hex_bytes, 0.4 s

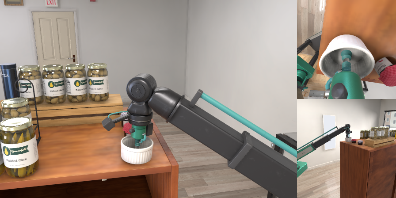R -34 361 676, -8 100 2, -70 -8 71, 0. Camera 1789, 0 28 96, 100 0 0

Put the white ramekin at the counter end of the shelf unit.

8047FB82680F7FA801000
